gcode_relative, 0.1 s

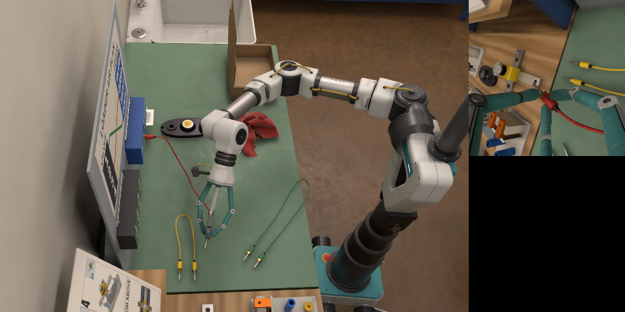R 610 192 153, 13 72 -68, -12 -67 -74, 15, tips 0 -18 200, 11 5 200, -11 5 200. Camera 591 759 1314, -3 -59 -81, -100 -6 7

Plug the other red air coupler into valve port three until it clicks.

G91 G1 X4.1 Y-2.4 Z9.6 A0.1 B0.0 C-3.9 S0.0
